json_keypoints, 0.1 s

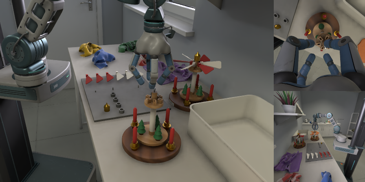R 601 -153 247, 0 1 -100, 25 -97 -1, 41, tips 0 -30 157, 30 0 157, 0 30 157, -30 0 157. Base. Camera 683 -854 563, -16 88 -45, 98 19 3
{"arm": {"points": [600.8, -154.1, 367.4, 593.1, -123.9, 247.6, 608.6, -182.8, 247.2], "thumb": [0.0, -30.3, 157.3], "index": [30.0, 0.0, 157.4], "middle": [0.0, 29.6, 157.4], "ring": [-29.8, 0.0, 157.5]}, "base": [0.0, 0.0, 0.000]}

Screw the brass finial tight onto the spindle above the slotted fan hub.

{"arm": {"points": [576.9, -138.6, 363.3, 560.7, -111.9, 243.5, 592.8, -163.8, 243.1], "thumb": [0.0, -30.4, 157.2], "index": [30.2, 0.0, 157.4], "middle": [0.0, 29.7, 157.4], "ring": [-30.0, 0.0, 157.5]}}
